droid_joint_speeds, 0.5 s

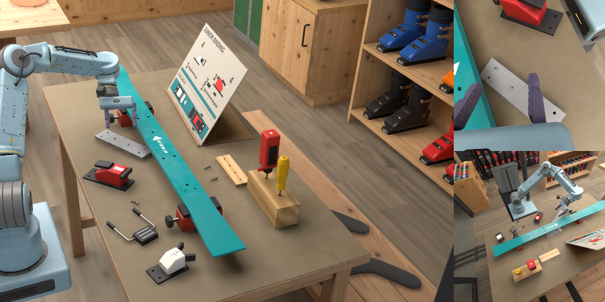R joints 101 -50 124 85 -32 114 -91, 412 294 98, -16 -68 -71, -97 23 0, 72. Torso joints 418. Base. Camera 36 -1313 1069, 37 75 -55, 91 -41 5

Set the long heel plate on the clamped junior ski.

[-0.31, 0.22, 0.05, 0.37, -0.03, -0.98, -0.03, 0.00, 0.000, 0.000, 0.000, 0.000]
